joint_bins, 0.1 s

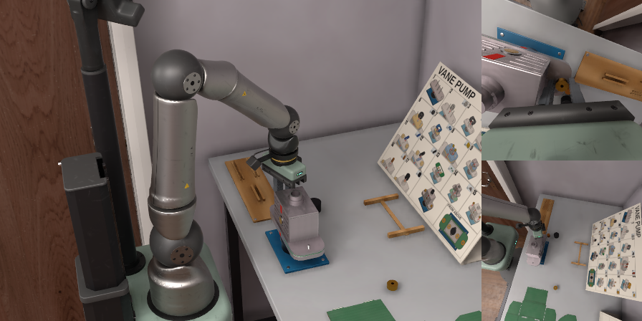R joints -1 1 26 133 0 46 4, 335 151 946, 0 0 -100, -39 92 0, 28. Torso joints 461. Base. Camera -107 -1229 1993, 20 82 -54, 96 -27 -5

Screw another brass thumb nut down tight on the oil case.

128 127 128 128 128 128 85 65 128 128 128 128
